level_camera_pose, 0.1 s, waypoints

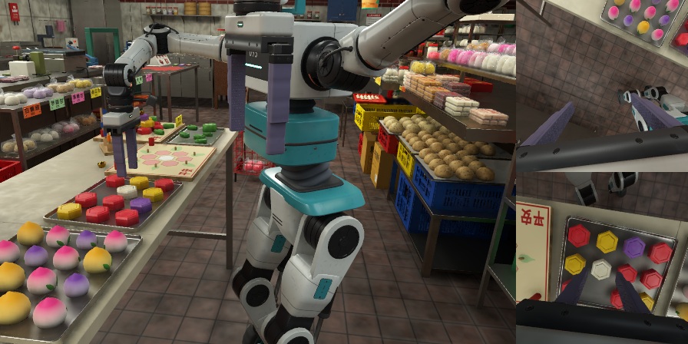R -361 378 1063, 1 100 0, -13 0 -99, 62. L -2 144 576, 0 100 0, -42 0 91, 128. Base. Camera 467, 1 34 94, 100 -2 0
R410594516501600500487500401062 L499536394500600500458500591128 B500500500

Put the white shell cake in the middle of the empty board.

R409599516500600500485500401062
